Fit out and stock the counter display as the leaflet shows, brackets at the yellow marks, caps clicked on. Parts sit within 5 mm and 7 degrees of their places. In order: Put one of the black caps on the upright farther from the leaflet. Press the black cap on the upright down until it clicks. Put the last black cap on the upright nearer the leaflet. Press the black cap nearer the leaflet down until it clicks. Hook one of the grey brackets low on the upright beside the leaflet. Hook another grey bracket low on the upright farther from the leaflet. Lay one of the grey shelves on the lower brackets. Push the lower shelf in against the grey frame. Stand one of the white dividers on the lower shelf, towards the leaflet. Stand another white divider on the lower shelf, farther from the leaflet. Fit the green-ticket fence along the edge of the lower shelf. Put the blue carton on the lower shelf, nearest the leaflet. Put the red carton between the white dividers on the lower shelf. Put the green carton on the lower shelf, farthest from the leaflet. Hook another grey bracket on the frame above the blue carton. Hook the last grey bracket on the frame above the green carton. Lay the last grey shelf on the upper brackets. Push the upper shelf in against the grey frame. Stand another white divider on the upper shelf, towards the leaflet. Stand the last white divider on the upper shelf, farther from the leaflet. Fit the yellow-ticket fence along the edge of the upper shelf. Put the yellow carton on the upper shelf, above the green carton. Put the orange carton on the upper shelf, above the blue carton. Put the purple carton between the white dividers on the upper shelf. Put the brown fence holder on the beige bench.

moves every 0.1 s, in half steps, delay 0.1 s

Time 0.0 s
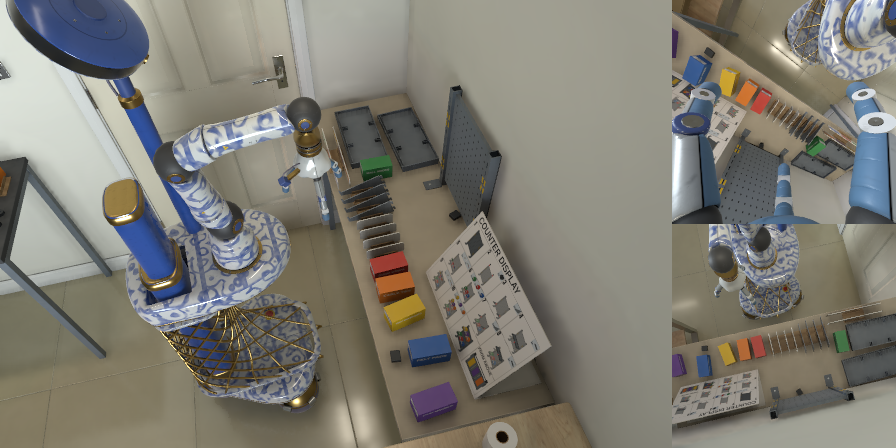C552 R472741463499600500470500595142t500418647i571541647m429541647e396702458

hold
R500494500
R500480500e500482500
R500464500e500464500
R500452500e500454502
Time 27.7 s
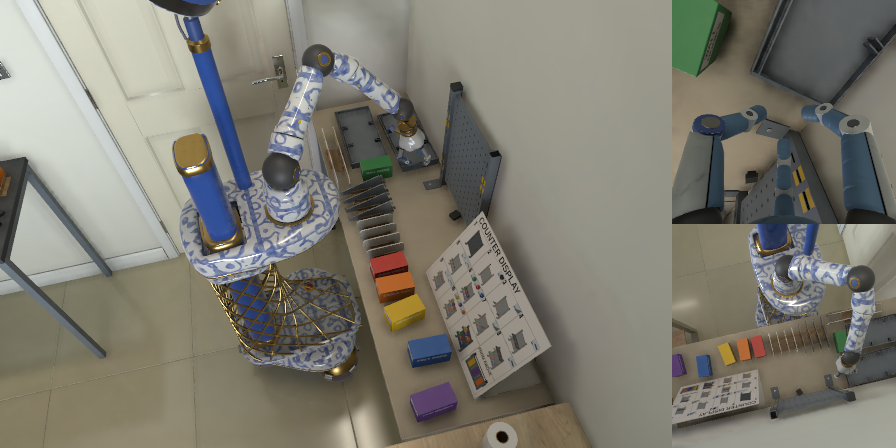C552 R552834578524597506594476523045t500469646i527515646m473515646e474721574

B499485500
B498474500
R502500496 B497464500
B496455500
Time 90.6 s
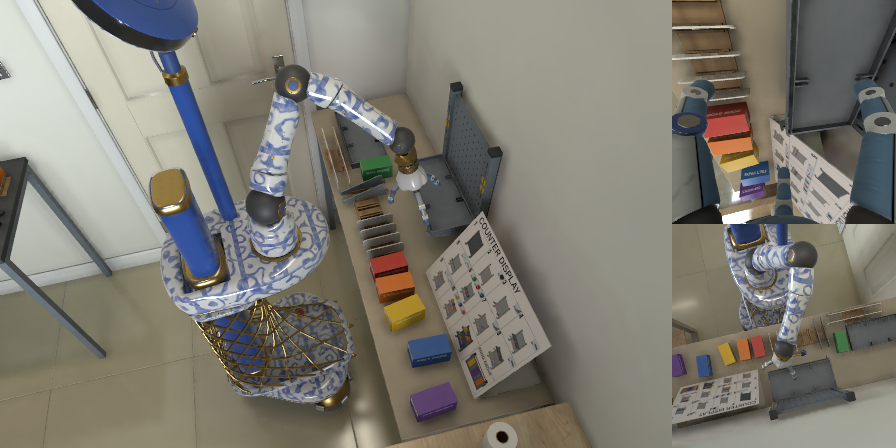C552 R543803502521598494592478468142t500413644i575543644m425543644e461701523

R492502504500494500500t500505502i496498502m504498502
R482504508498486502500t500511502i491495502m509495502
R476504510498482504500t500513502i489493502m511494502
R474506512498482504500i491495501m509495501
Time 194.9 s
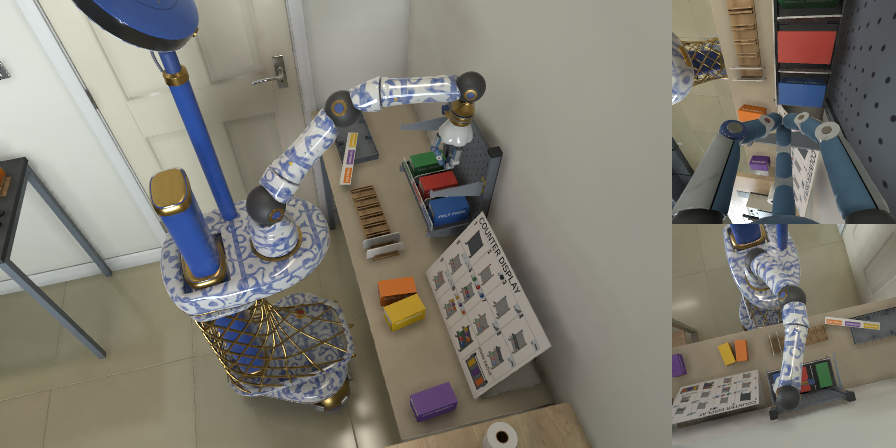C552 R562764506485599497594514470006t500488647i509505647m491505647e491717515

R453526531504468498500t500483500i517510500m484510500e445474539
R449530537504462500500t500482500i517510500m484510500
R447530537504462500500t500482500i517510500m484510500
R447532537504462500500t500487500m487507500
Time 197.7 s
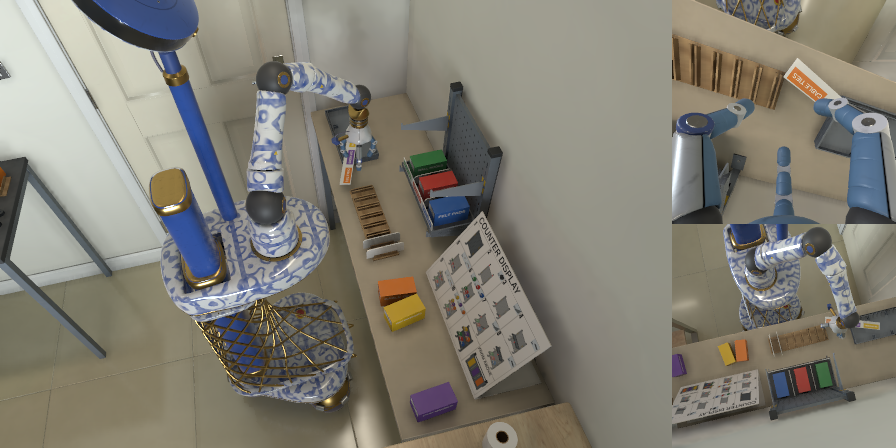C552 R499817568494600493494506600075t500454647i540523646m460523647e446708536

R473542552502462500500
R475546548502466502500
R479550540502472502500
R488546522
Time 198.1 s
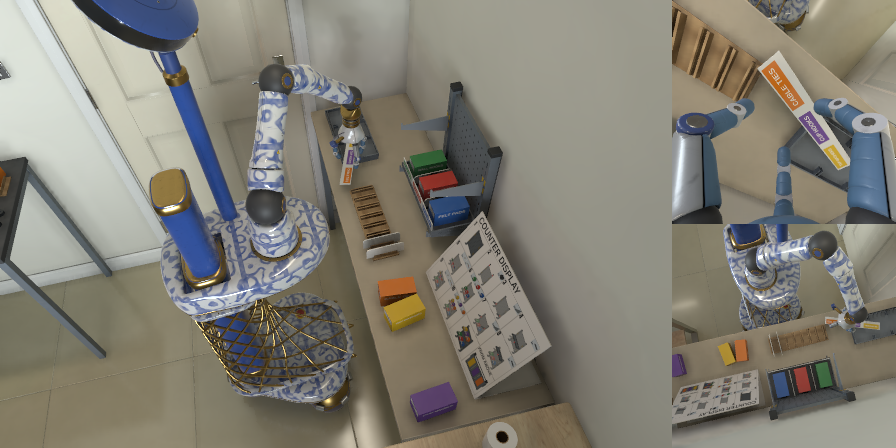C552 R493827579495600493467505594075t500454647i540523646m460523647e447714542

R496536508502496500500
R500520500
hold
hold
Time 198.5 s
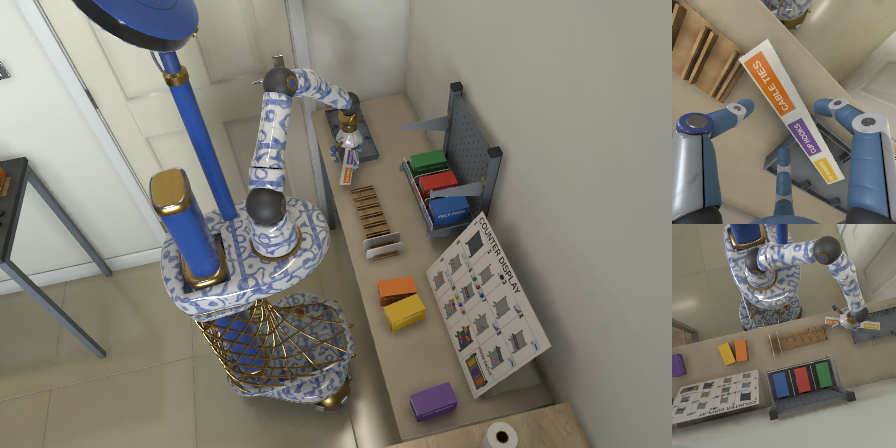C552 R491834582495600493461504592075t500454647i540523646m460523647e448718546

hold
R498512498500498494500
R496524498498498490500
R496532498496498492500e480522520
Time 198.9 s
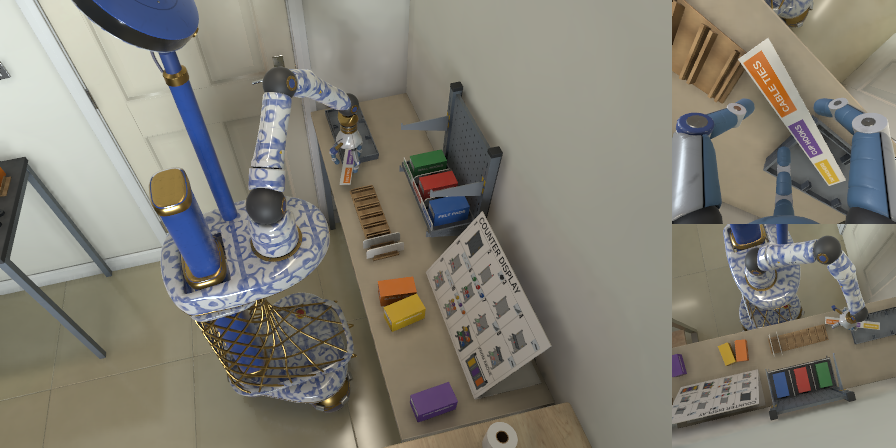C552 R491836581498600493460505592075t500454647i540523646m460523647e448718546

R498530500496500494500
R500528500
R500522498500500498500
hold
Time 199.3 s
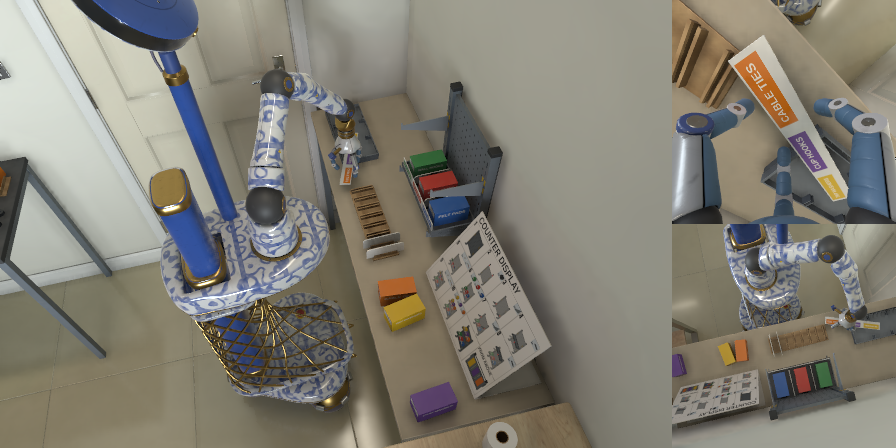C552 R491842581501600491461509591075t500454647i540523646m460523647e445723549

hold
hold
Rt500506500i495497500m505497500
R500500500t500512500i490495500m510494500
Rt500512500i490494500m511494500
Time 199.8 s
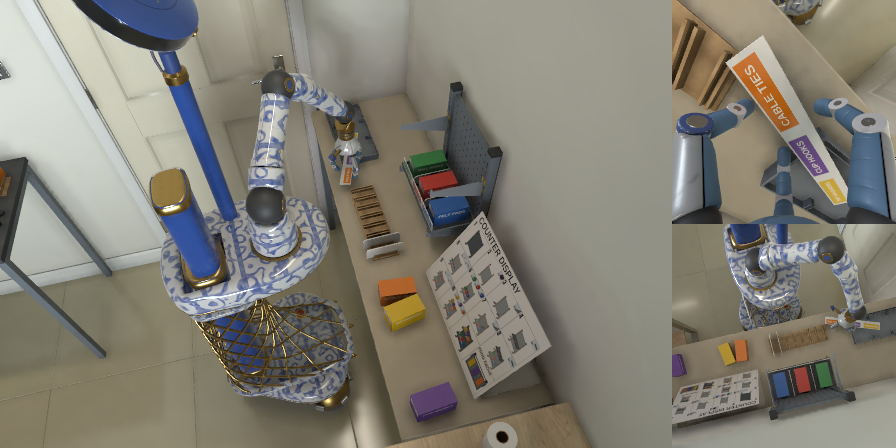C552 R491843581501600491460509591074t500455647i539523646m461522647e445723550

Rt500506500i491495500m506497500
Rt500505500i496497500m505497500
Rt500504499i496498499m504498499
Rt500508497i491495497m509495497
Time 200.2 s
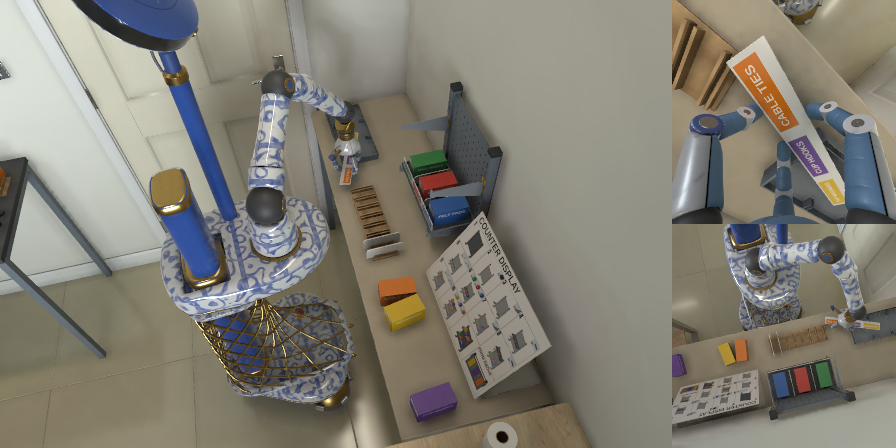C552 R491843581501600491460509591054t500466647i531518647m470517647e445723550

Rt500511496i485491495m514493495
Ri485490495m513495496
Rt500510498i483489494
R500496500t500508498i485490495m510501498
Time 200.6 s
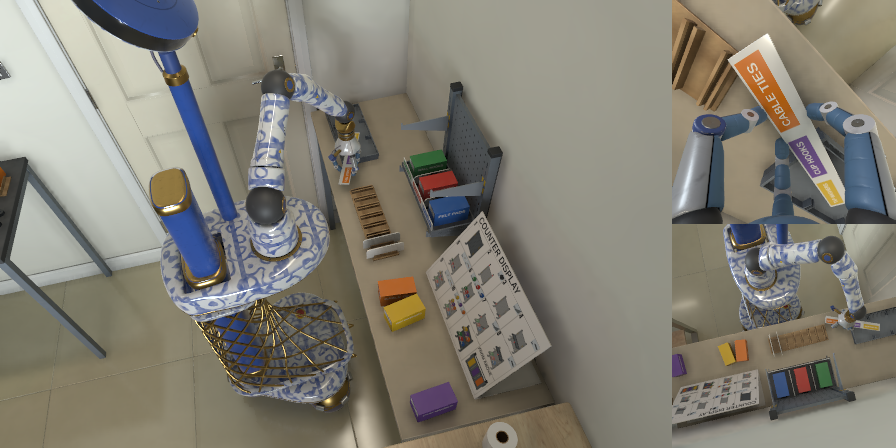C552 R491843581501600491460509591045t500471645i531518647m475511645e445723550

R500488500t500507498m509502498
R500480500t500504499i487491496m507504499
R500474500t500502500i490492497m505506500
R500472498t500501500i491492497m503505500
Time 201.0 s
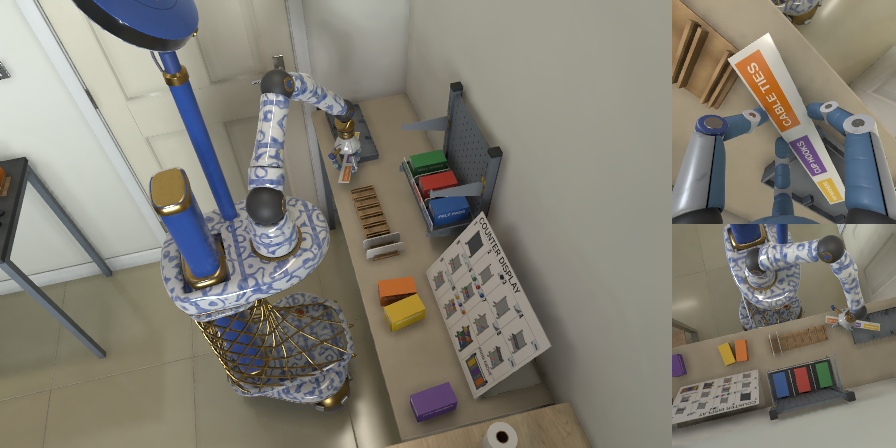C552 R491841581501600491460509591044t500473645i532519647m476512645e445722549

R500472500t501500500i492494497m502504500
R500480500t500499500i492495498m500504500
R500490500i493496498m500503500
Rt500501500i491495498m502503500
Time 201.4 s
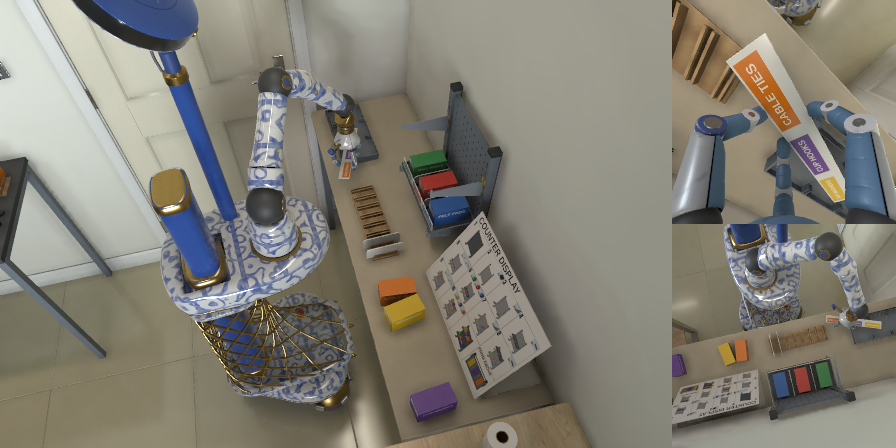C552 R491836581502600491460509591047t500471646i533518647m475514646e444719547

Rt500504499i485491496m506501499
Rt500506498i483490494m510499497
R498502498504502500500i486492495m509500497
R494504498508508500500t500503499i488493496m506502498
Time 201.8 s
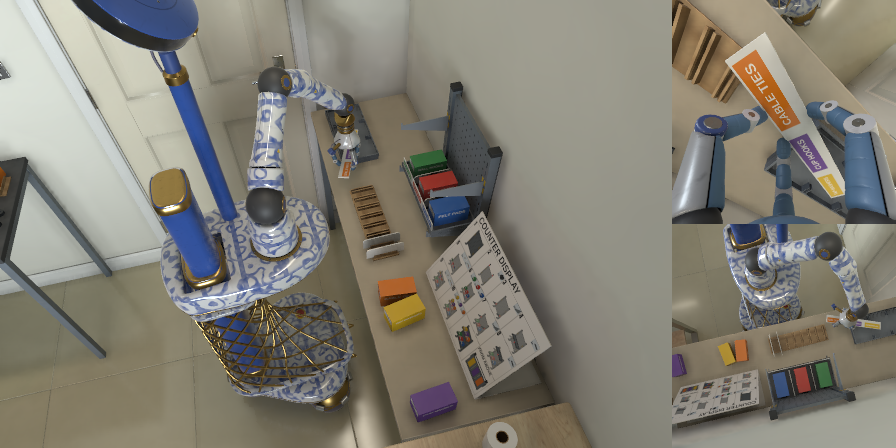C552 R491836581501600491461509591046t500472646i532518647m475514646e444719547

R488506496512514502500t500502499m505503499
R484508496514518502500
R482510494516522502500t501503499i487492496m507502499
R480510494518526502500t501505499i482490494m509501498
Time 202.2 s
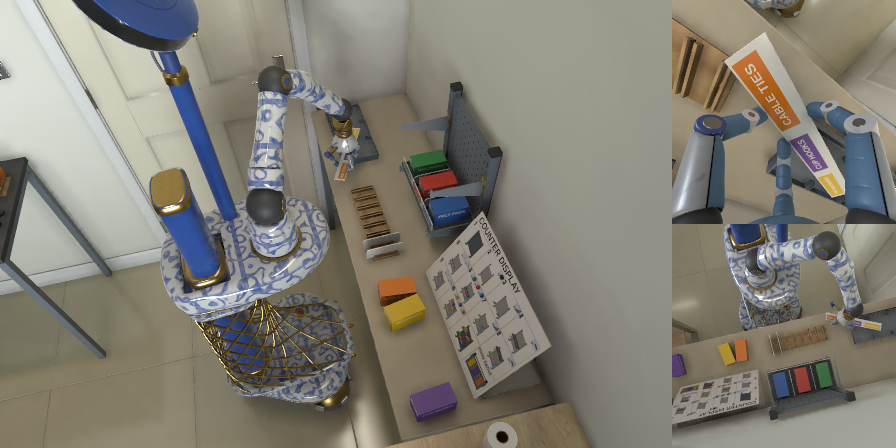C552 R488837581500600500470500596047t500472646i532518647m475514646e445717545

R476508496516530502500t501506498i480489493m511500497
R474506500510532500500t501506498i483491494m510501497
R470504503506534500500t501504499i484491495m508502498e468498503
R470502505502536500500t501503499i485492495m507503498e462502507
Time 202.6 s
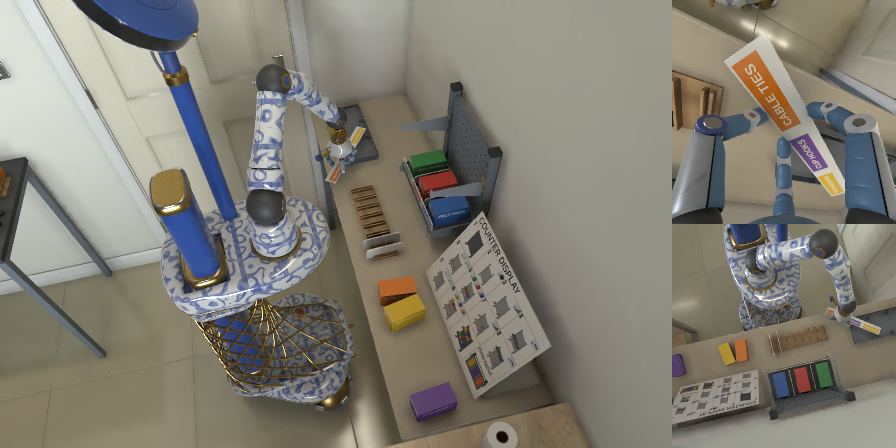C552 R483839581501600509492491599045t500473645i532518647m476514645e445713542

R470502505500536500500t501502500i486492496e462504507
R472502506500536500500m506502499e462504507
R472502506500536500500e462506507
R472500505500536500500i486493496e462506505
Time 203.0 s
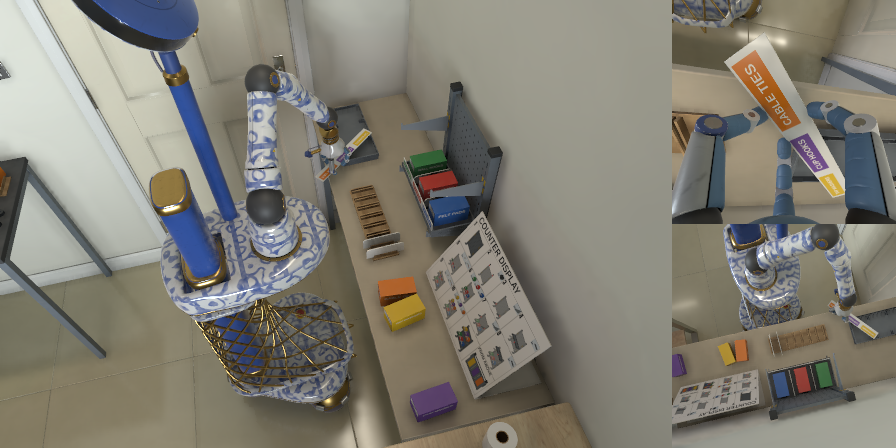C552 R477840582504600509518491598047t500472646i533518647m475515646e436714544

R472502505500536500500i487493496m506502499e460506505
R472502505502536500500t501502499i488494496m505502499e460508505
R472502506502536500500t500501499i488494497m504502499
R474502508500536500500i489494497
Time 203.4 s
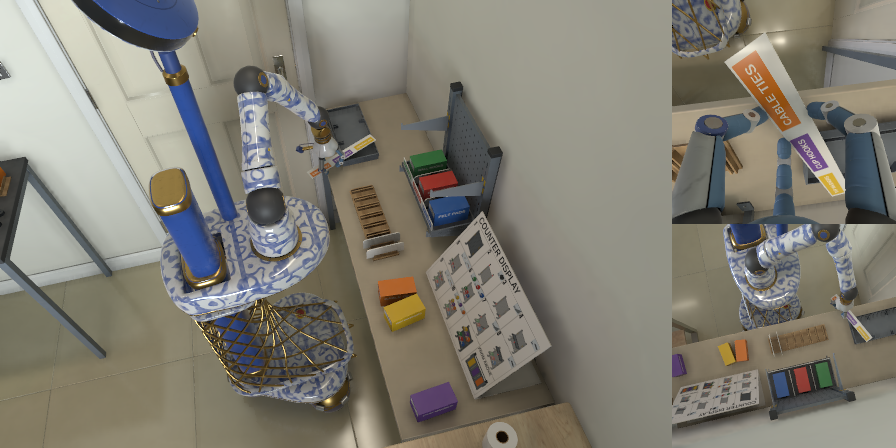C552 R471840583506600508543490590047t500472646i532518647m475515646e428715545

R478502510500534500500i488494497m505501499
R478502512500534500500t501505499i481490493m509500497
R482502512500536500500t501506498i479489492m511499496
R484502514500536500500t501506498i480489493
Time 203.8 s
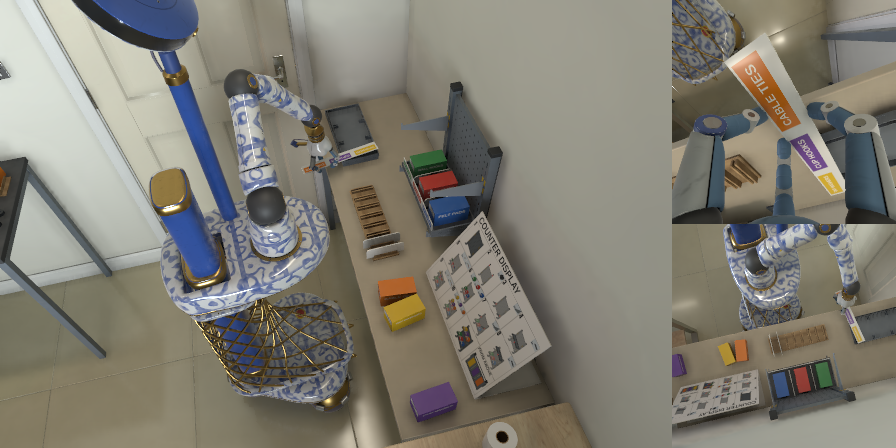C552 R467841585508600506565491576046t500472645i532518646m475514646e420718546

R486502516502536500500i483491494m511501497
R486504516502536500500t501504499m510502498
R486504516500536500500t501502500i483492495
R486504516500536500500e468528509
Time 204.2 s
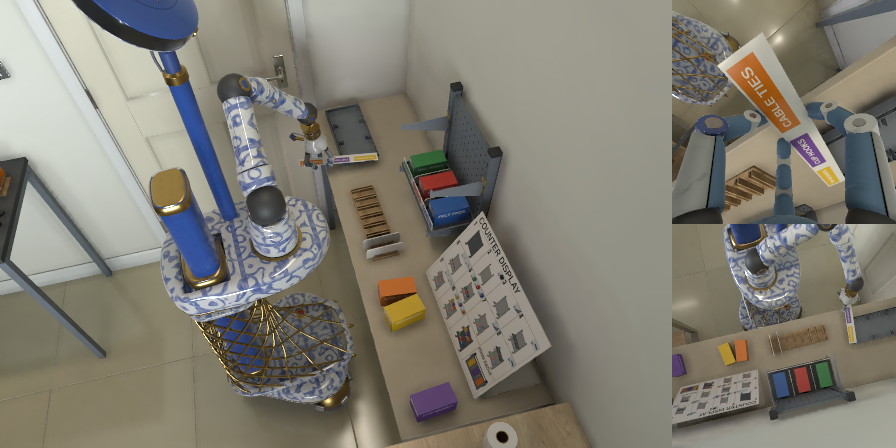C552 R464842589509600504582490556044t500474645i532518646m476514645e414722547

R486502516500536500500t501502500i484493495m508502498e470528507
R486502516500536500500t501501500i485494496m507502499e474526506
R486504516500536500500t501500500i487494497m506503499e478524506
R486504516502534500500i488495497m505503499e480524506
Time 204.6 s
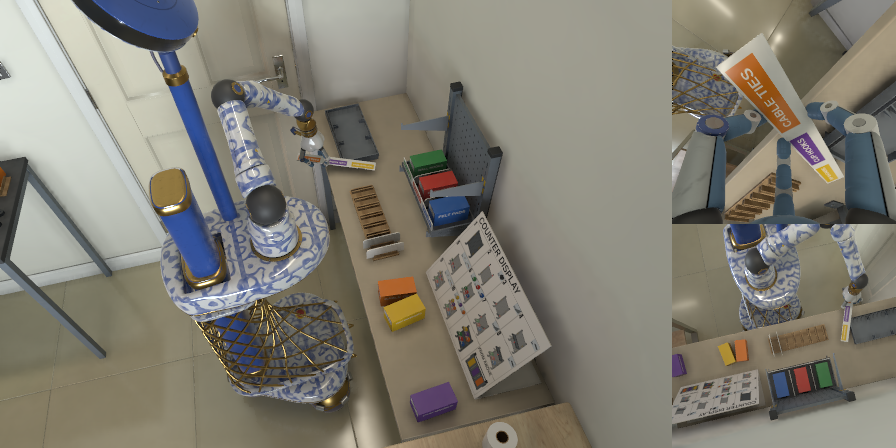C552 R461842592510600501594491532045t500473646i532518646m475514646e408728549

R486508514502534502500t500499500i490496497m504503499
R484514514502532502500i490496498
R486524512502526504500m504502499
R488532510502520504500t500502499i484493495m507500498
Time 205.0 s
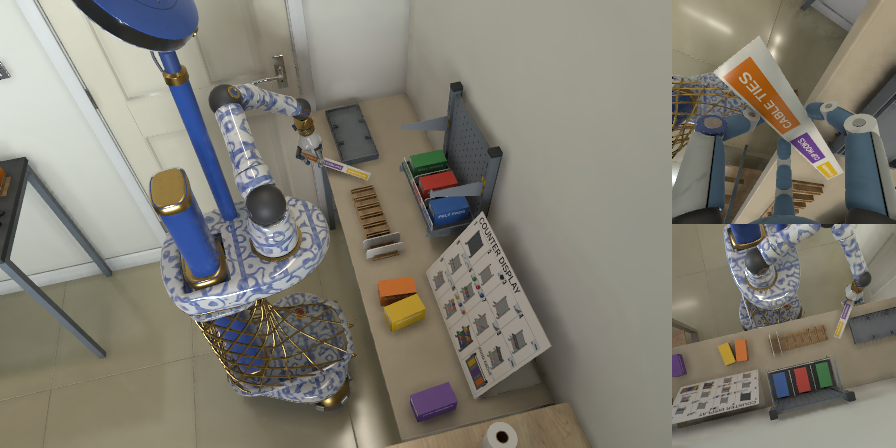C552 R458845595509600499599491509047t500472646i532518646m474515646e405733550

R490532506502512504500t500505499i482492494m509499498
R494528502t500507498i486492496m509494497
R498516500502502502500t500503499i495496499m504496499
Rt500493501i508503503m493501501
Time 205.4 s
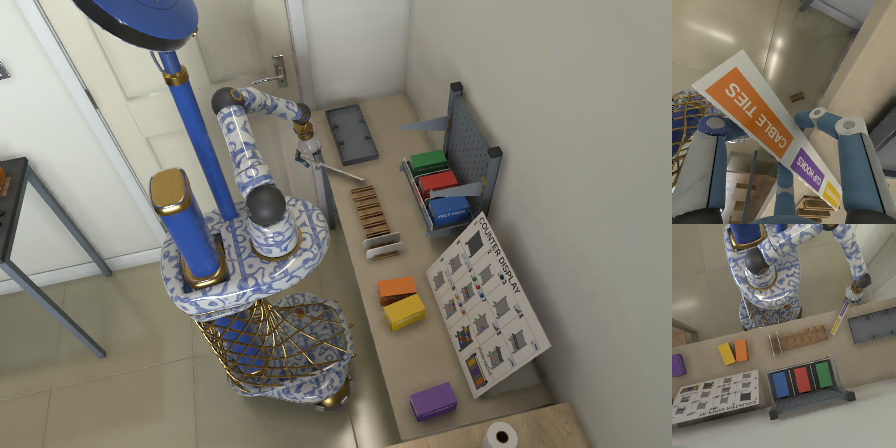C552 R456851596507600500600493501028t500477644i518511642m482512643e405737552

Rt500483502i516509504m484509503
R500500500t500482502i517510503m482510503
hold
hold
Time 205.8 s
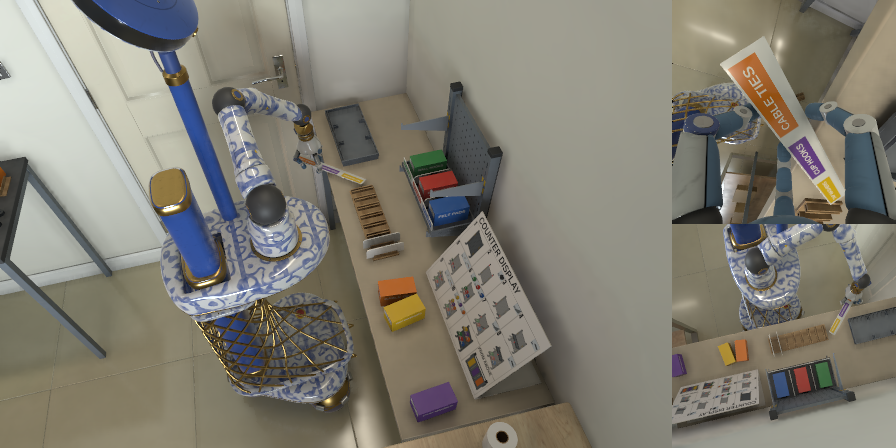C552 R456851596506600500600494501061t500460646i533519647m467519646e406738553

hold
Rt500499500
R500494500
R500482500
R500474498
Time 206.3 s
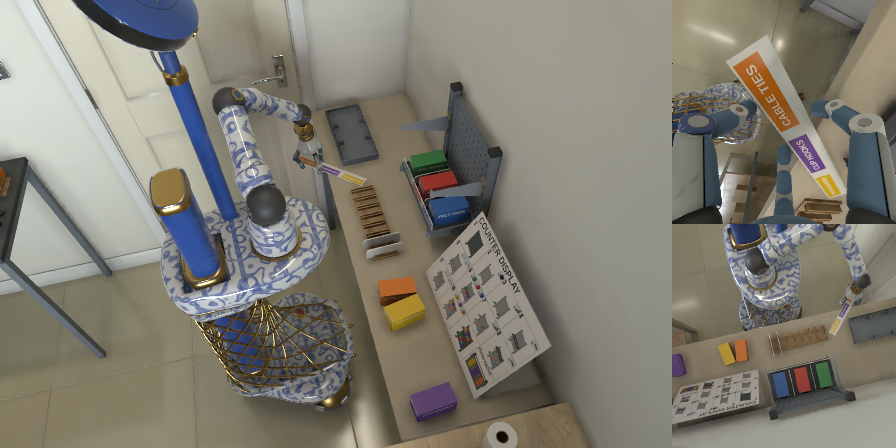C552 R456851596506600500600494501069t500457646i537521647m463521647e406737553

R500470498
R500472500
R502476500e492494494
R502484500e492498496
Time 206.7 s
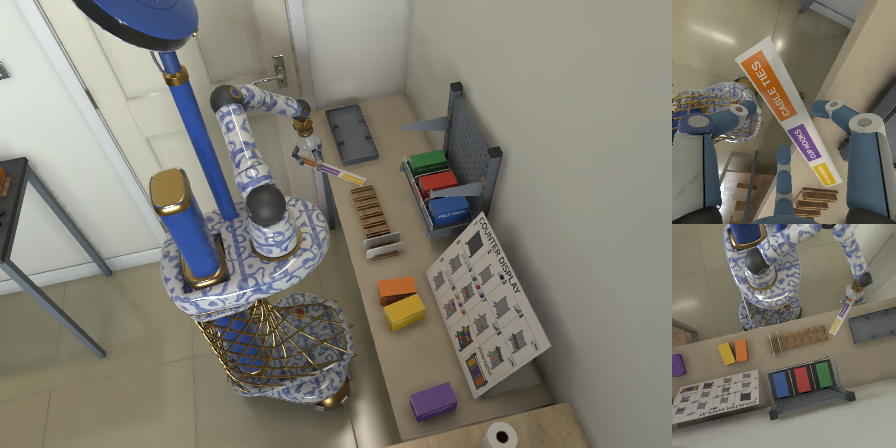C552 R456845596506600500600494501069t500457646i537521647m463521647e405734551

R500492500e496500498
hold
hold
hold
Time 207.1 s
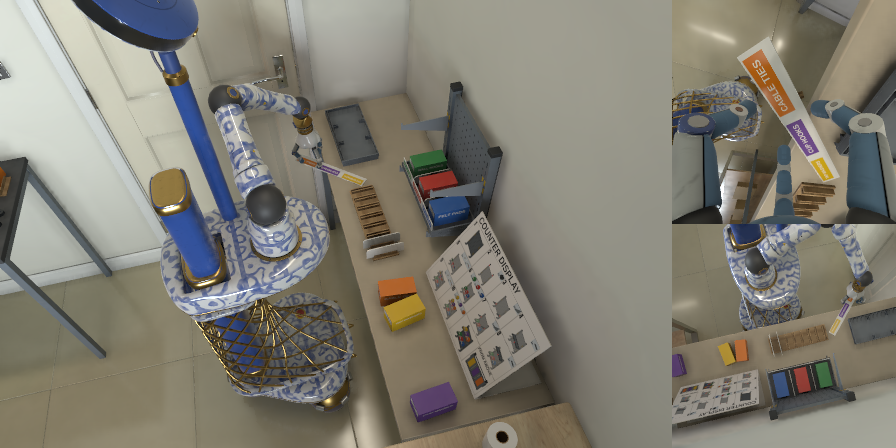C552 R456843596506600500600494501069t500457646i537521647m463521647e404733550

R502482502
R506464508t500497500i503502500m497501500
R512458516500504500500t500492500i508504500m492504500
R520460526t500487500i512507500m488507500
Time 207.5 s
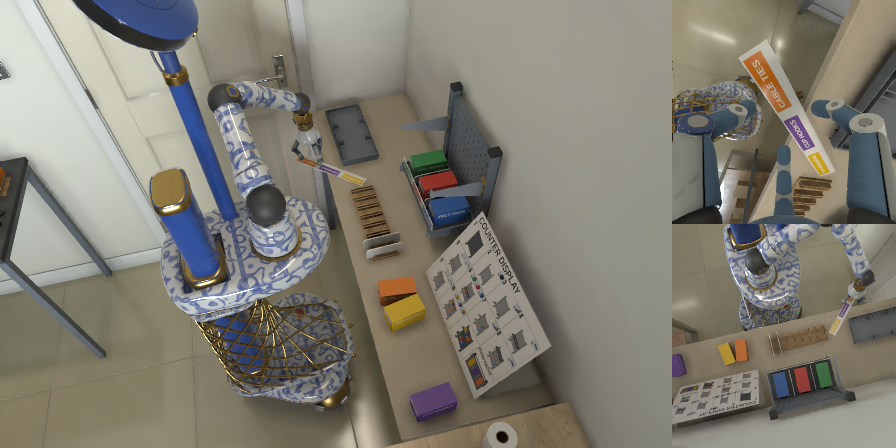C552 R457839597506600500600494501072t500456646i538522647m462522647e405732549

R523462532500506502500t500484500i515508500m485509500
R525462532500506502500t500483500i516509500m484509500
R525462532500506502500t500484500i516509500m484509500
R523462532t500483500i516509500m484509500
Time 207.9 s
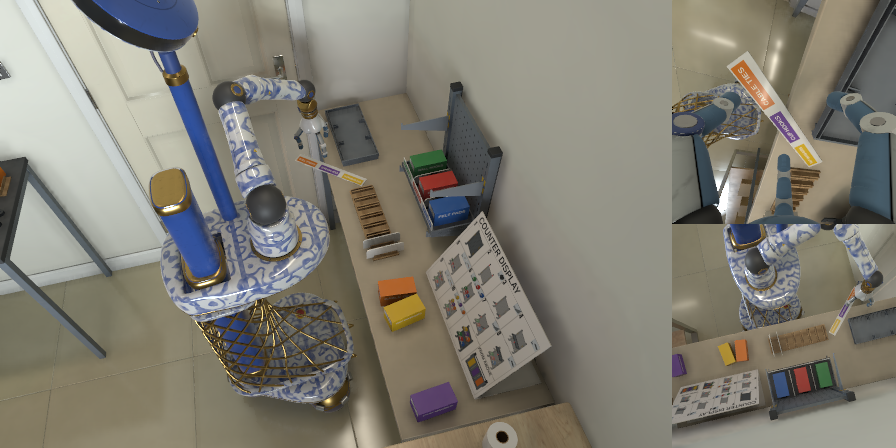C552 R462831604506600500600494496112t500436647i555532647m445532647e408731550

R525462530500504500500t500482498i516509498m485509498
R525462530500506500500t500482495i515509495m485509495
R525462532500506502500t500483492i515509491m485509491
R525464532502506502500t500483489i515509488m484509488
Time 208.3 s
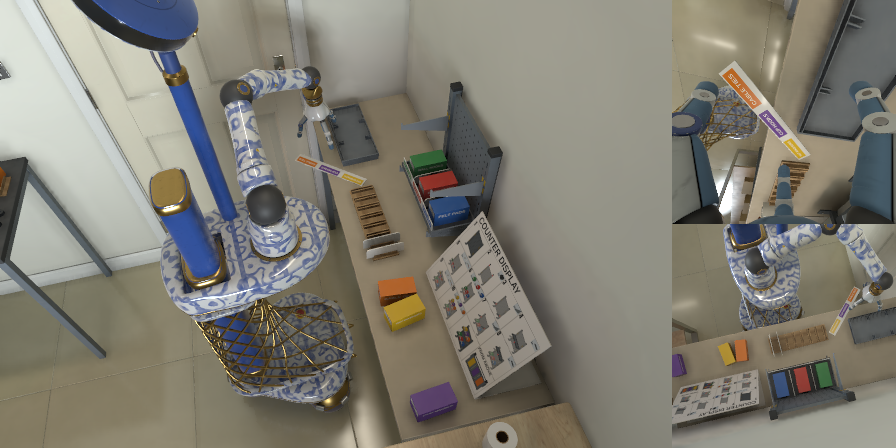C552 R467823610505600499600495493142t500414644i575543644m426543644e413731552

R529466531502506502500t500488491i512507490
R531468529500506500500t500492494i507504494m493504494e532516515
R537474529500506500500e536520515
R541480529502506502500t500499499e542520515
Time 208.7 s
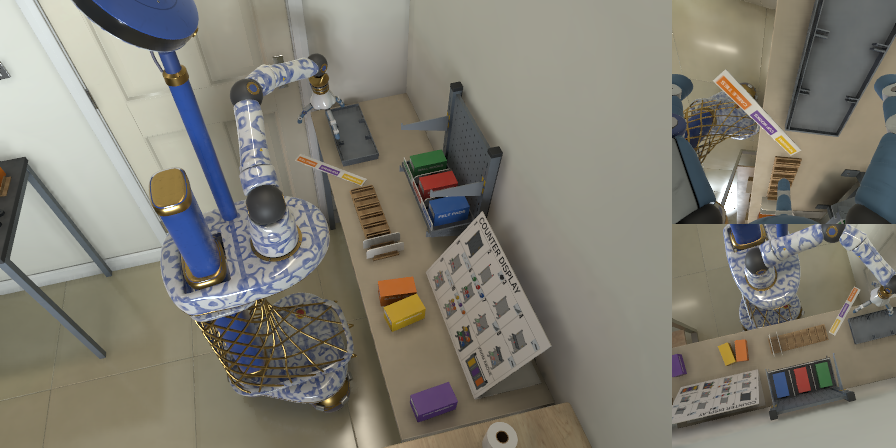C552 R473816617504600499599496489142t500398633i587550634m412550634e420733555

R544488527502506502500
R546494527502504502500
R546500525500504502500
R548506521500506502500
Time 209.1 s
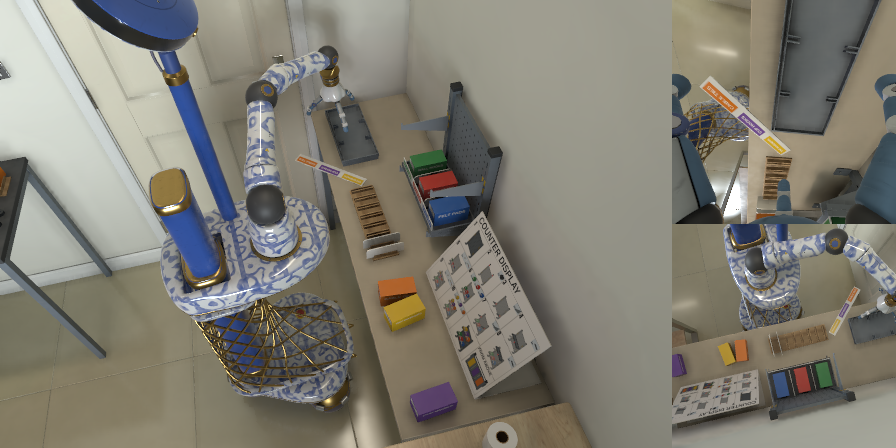C552 R482813622503600499599497485142t500398633i588550634m412551634e430738558

R548518515502508502500
R544528509502508502500
R534536501502506500500
R524544494502506500500
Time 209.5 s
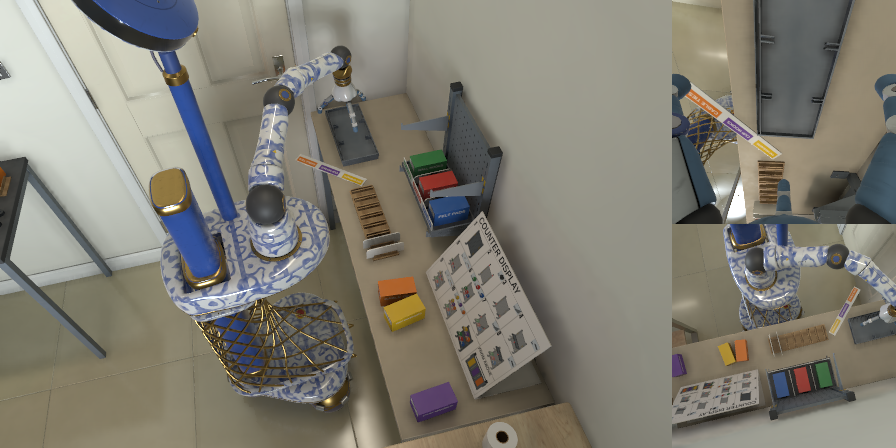C552 R492818625502600499598498479142t500398633i588550634m412551634e442745560

R516548486502506500500
R510550482500506502500
R506550482500506502500
R506550482e492518506
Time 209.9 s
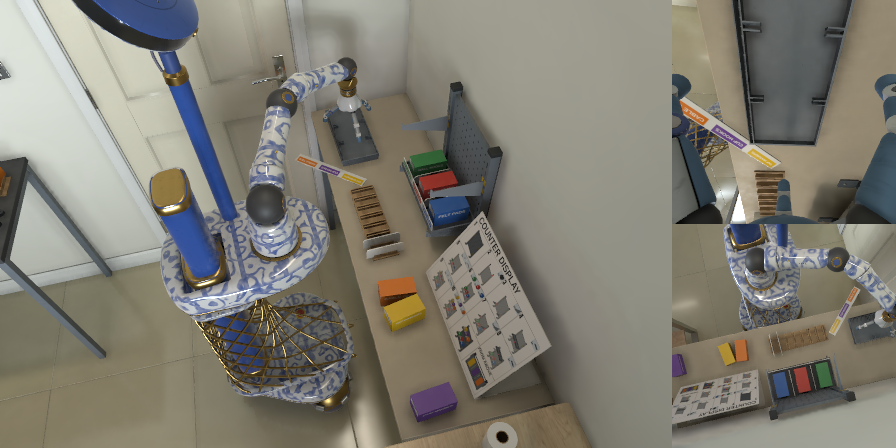C552 R495828622501600499597499475142t500398633i588550634m412551634e443748561

R506550480500504500500
R506548482500506500500
R506542484
R506534488500504500500
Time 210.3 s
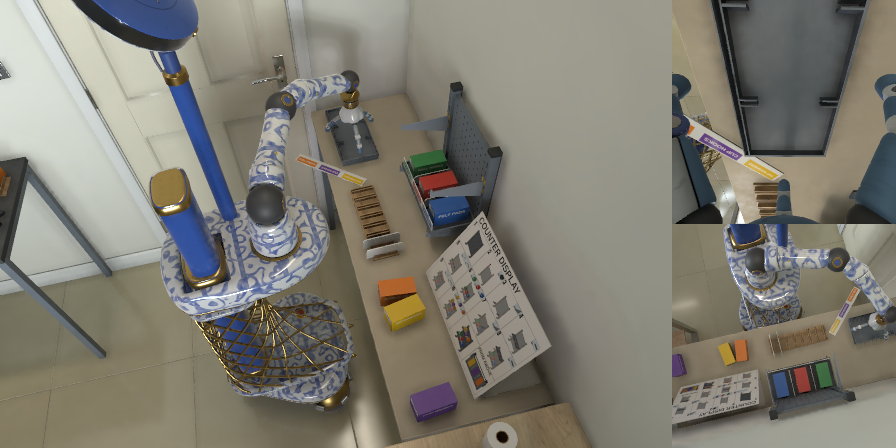C552 R496838619500600499596499472142t500398633i588550634m412551634e442752562

R502520494
hold
hold
hold
hold
